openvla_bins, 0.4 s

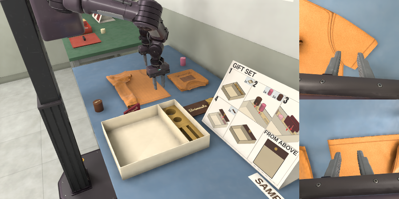R 51 -71 1285, 9 84 54, -92 28 -27, 33. L -2 -233 1545, 9 84 54, 92 -27 28, 33. Base. Camera 706, -9 -84 -54

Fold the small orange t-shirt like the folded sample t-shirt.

145 133 138 128 128 128 77 149 129 143 129 128 128 77 128 128 128
